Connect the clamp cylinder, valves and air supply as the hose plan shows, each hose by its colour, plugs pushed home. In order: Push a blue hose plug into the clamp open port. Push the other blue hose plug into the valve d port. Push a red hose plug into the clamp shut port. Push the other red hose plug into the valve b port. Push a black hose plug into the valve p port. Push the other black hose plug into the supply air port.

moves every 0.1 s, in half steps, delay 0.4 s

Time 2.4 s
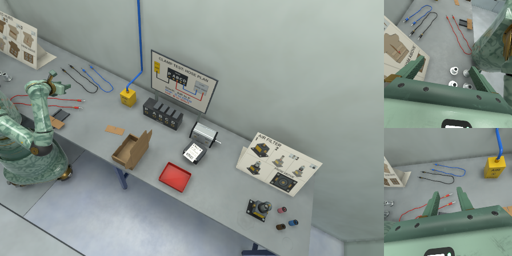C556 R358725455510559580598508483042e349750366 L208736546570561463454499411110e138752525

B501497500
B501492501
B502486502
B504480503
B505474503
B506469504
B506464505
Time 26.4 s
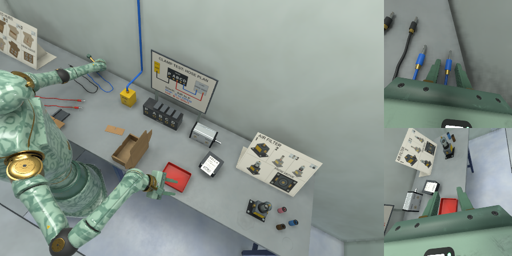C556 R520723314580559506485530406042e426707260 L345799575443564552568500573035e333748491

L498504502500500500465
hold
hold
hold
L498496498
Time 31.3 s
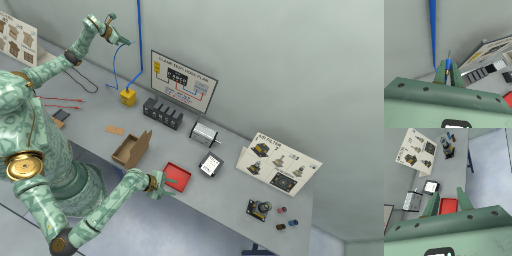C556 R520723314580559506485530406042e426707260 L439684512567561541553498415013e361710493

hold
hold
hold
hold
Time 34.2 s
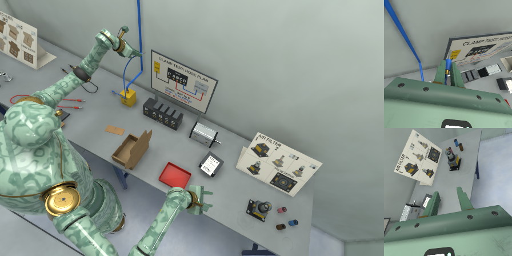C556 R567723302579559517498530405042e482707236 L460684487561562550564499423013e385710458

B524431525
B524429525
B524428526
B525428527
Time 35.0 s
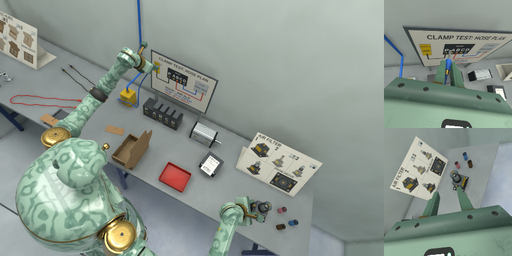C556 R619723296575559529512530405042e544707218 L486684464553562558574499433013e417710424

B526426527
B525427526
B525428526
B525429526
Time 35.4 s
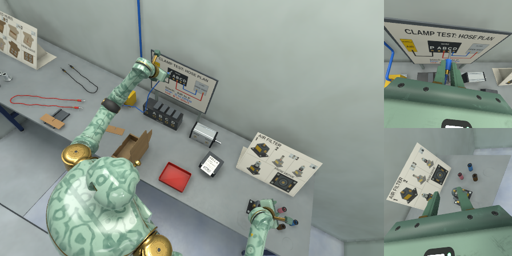C556 R647723296573559534519530407042e579707212 L502684453548562562579499439013e436710408

B524430526
B523432525
B523434524
B522436523
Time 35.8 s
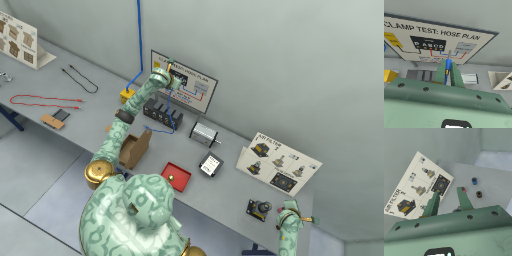C556 R675723298570559540526530408042e613707209 L518684443543562565584499446013e456710393

B521438523
B520441522
B519444520
B518447519
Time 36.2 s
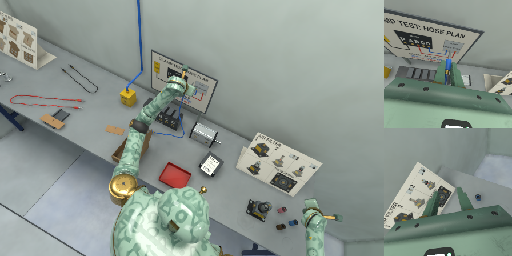C556 R701724302567560545533530411042e645707209 L534684436539562568588499452013e475710381

B517449518
B516453517
B515457516
B513460515
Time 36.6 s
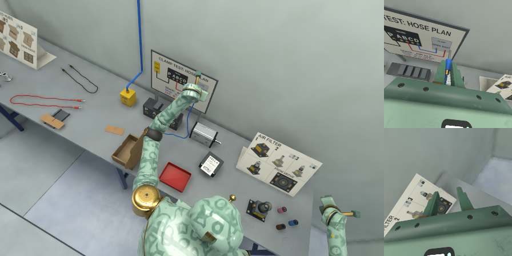C556 R722724307564560549538530413042e672707211 L547684430534562571590499457013e492710372

B512464513
B511468511
B509472510
B507476509
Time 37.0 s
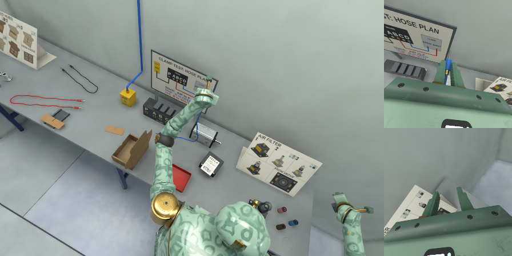C556 R738724311562560552542530415042e693707213 L558684426531562572592499462013e505710366

B506481507
B505485505
B504490504
B502494502
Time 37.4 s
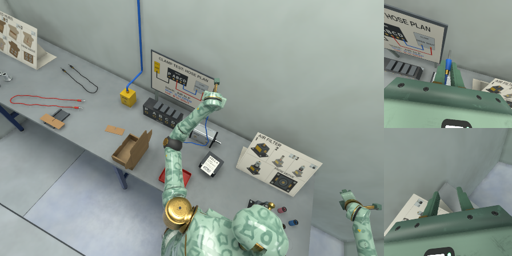C556 R749724315560560553545530416042e707707215 L565684424529562573593499464013e514710362

hold
hold
hold
hold
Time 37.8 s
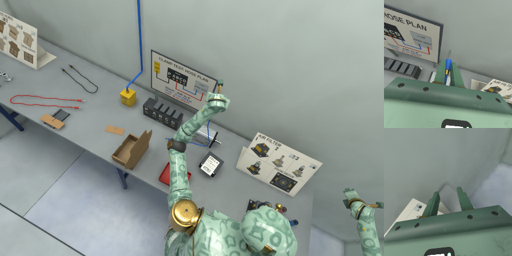C556 R753724316559560554546530416042e712707216 L568684424528562573594499465013e518710360

hold
hold
hold
hold
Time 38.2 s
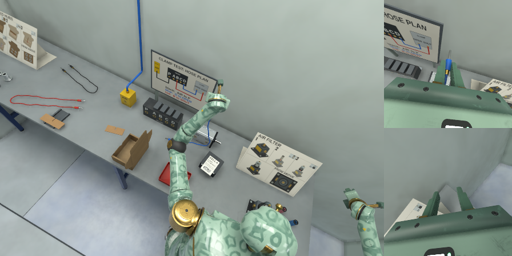C556 R753723316559559554546530416042e712707216 L568684423528562573594499465013e518710360

hold
L492508497
L483520493498502500500
L467540489496504501500
L456558485495506503500
L446574484495506503500
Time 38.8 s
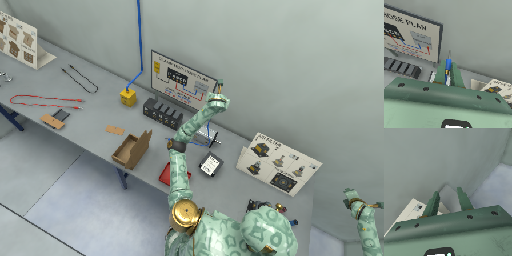C556 R753724316559560554546530416042e712707216 L568685423528562573594499465013e517710360

L440580481493506503500
L438586479493506503500e429556463
L438588481493506503500e434556456
L442590481493504503500e436552452
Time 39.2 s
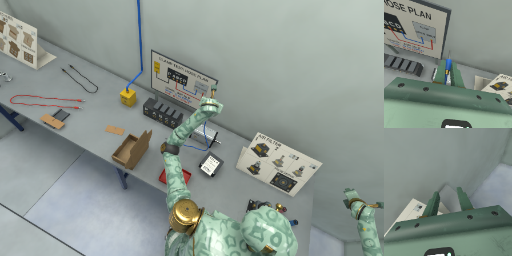C556 R753723316559560554546530416042e712707216 L559696421529564571593499462013e506719357

L446590480493502503500e441548449
L456596481493502503500e453550449
L466598483495500503500
L480602485
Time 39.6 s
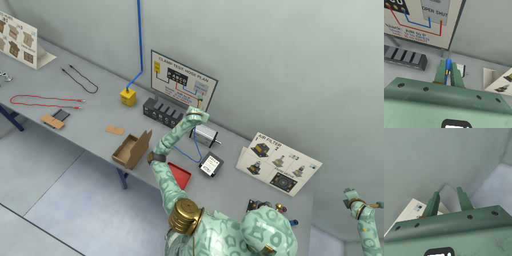C556 R753723316559559554546530416042e712707216 L547715417531567567591500459013e492730348

L492602485500498502500e489560450
L506602485502498500500e503566450
L514602484e512566449
L520602485502498498500e516562450
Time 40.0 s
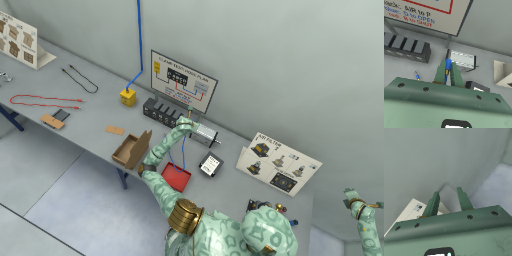C556 R753723316559559554546530416042e712707216 L540735413530570565591500458013e483741336

L523602483504500499500e516558448
L525600481504502499500e516554444
L523598479505502497500e514546443
L519590481505502497500e512538449
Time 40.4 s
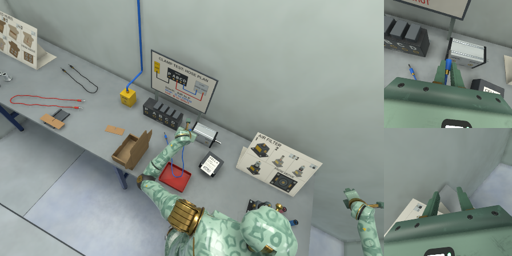C556 R753723316559560554546530416042e712707216 L542757410529569566591500459013e485755326

L515580482504504499500e509530455
L512558486502504498500
L507538491502502498500
L503518494
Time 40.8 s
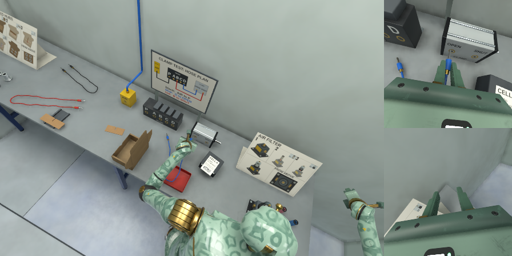C556 R753723316559560554546530416042e712707216 L547778407531566568591500458013e488765315

hold
hold
hold
L502500512500502500500
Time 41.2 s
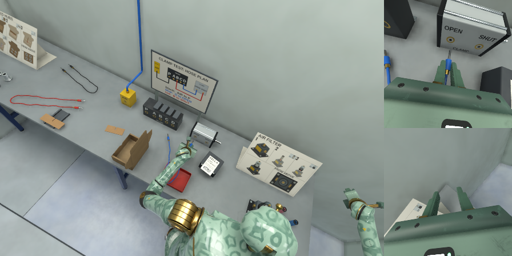C556 R753723316559559554546530416042e712707216 L549787405533564569590500457013e489768310

L504504525
L507504531500502500500
L509502532
L512500530e523500524
L512500526e525502522
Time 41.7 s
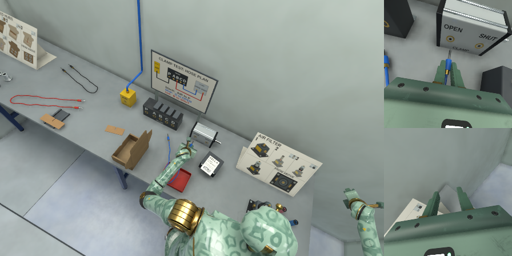C556 R753723316559559554546530416042e712707216 L549787407534565569590500456013e490767312

L513500524e521500521
L511498524500500500500e517498521
L511498524e519498521
L513498524
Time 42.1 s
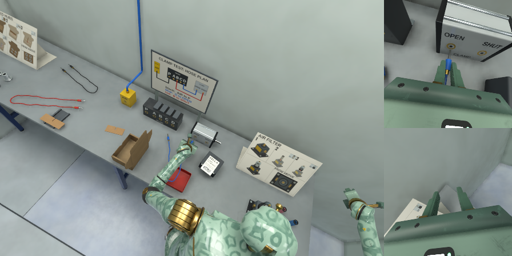C556 R753723316559559554546530416042e712707216 L552788413534565568589500455013e494767317

L514498528
L514498528
L515498533
L515500533
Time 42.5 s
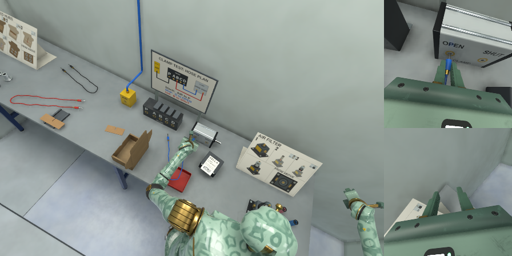C556 R753723316559559554546530416042e712707216 L554788418534565568589500455013e497766321

L511500524
hold
L504498515
L501498506
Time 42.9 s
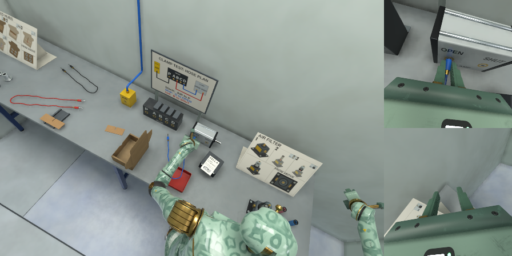C556 R753723315559559554546531417042e712707216 L556788421533566567590500456013e500765324

L500498502
L498498500
hold
L500498498
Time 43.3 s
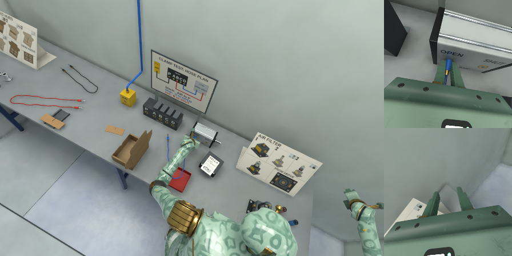C556 R753723315559559554546530416042e712707216 L556788421533566567589500455013e499765324

hold
hold
hold
hold
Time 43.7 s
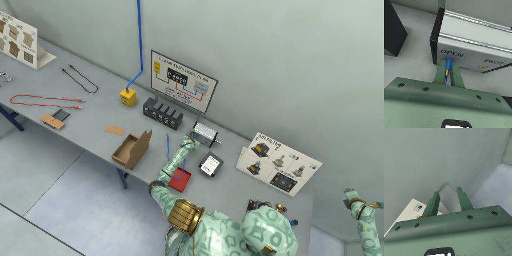C556 R753723316559560554546530416042e712707216 L556788421534565568590500455013e499766323

L498498498500500500521
hold
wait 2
L498494498
L497484493
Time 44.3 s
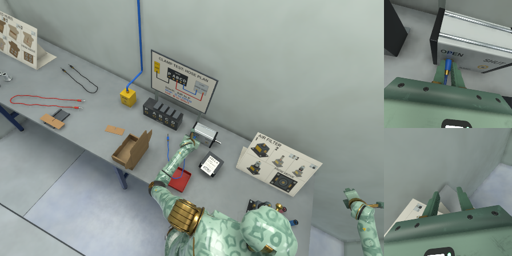C556 R753723316559559554546530416042e712707216 L555788421534565568590500456034e499766323

L490466486500498500504e491498495
L477450478498494500500e485496494
L461444474494486501508e477492495
L441452473490480501500e473490494
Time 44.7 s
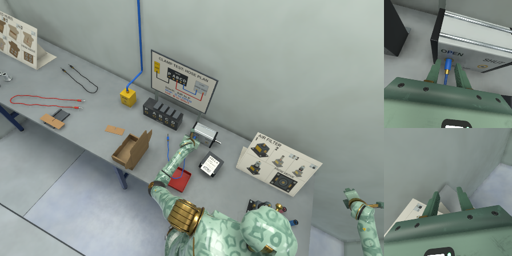C556 R753723316559560554546530416042e712707216 L555785420534565568590500456034e498765323

L425472477490472502513
L410496481489468504500
L403516484491464505500
L401532483493464503500e479508463
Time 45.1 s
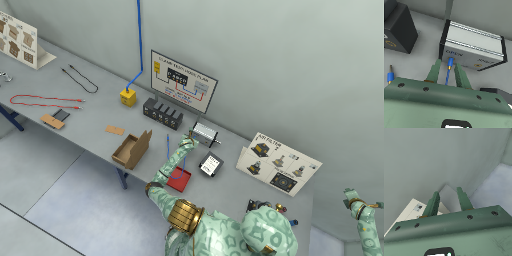C556 R753724316559560554546530416042e712707216 L547776415528567569593499464042e493764321

L407538484495464503500e488514460
L415540485497466504500e491512464
L431534490498474502500e492510473
L453526493498482502500e497506479
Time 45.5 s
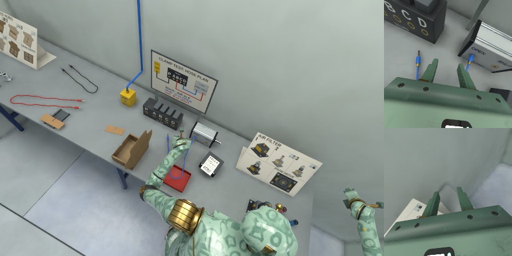C556 R753723316559559554546530416042e712707216 L528778412510572569599499487047e487764316

L473514494500488502500e499504490
L488504496e501502496
hold
hold
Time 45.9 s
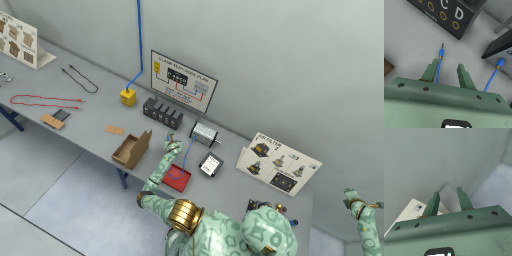C556 R753723316559559554546530416042e712707216 L514785409496573568600500506047e486766309

L500500500
hold
hold
L502500500
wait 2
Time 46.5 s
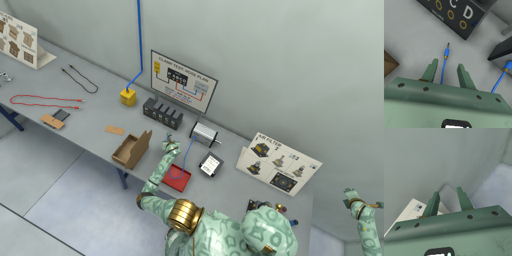C556 R753723316559559554546530416042e712707216 L513786409494573568600500508047e486766309

hold
L497506508496500499496
L495514519494500499491
L491524535490502499500
L488532543486502498500
L490534541488500498500
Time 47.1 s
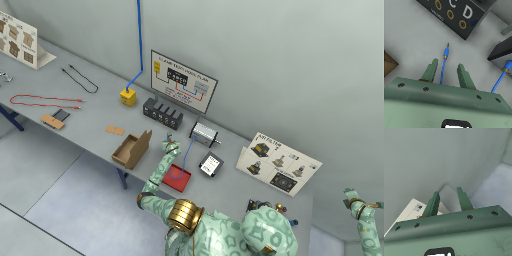C556 R753723316559559554546530416042e712707216 L513786409494573568600500508047e486766310

L491532535492500499500
L495528523496500499500
L498524514498500500497
L499518506
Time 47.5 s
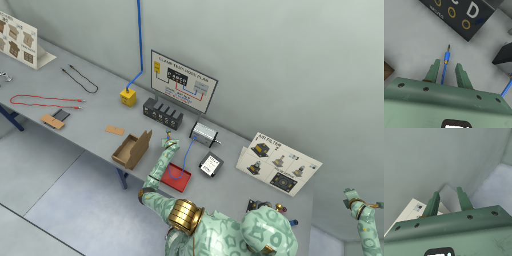C556 R753723316559559554546530416042e712707216 L511792417495579562600500508038e488763317

L499512504
hold
hold
hold
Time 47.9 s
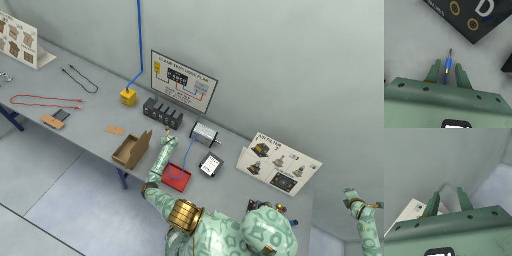C556 R753723316559559554546530416042e712707216 L510798422496581559600500508035e490763321

L500502500500500500465
hold
hold
hold
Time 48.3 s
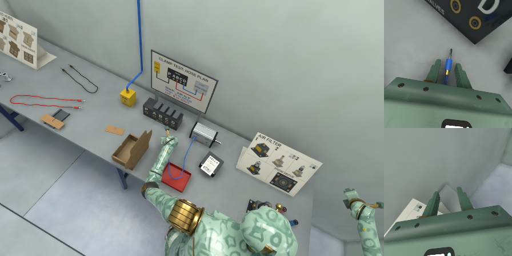C556 R753723316559559554546530416042e712707216 L510799422496580559600500508035e490763321

L498500500
L498490500500500502500
L498476500501500504500e504500503
L500458502507500507500
L501450504513498510500
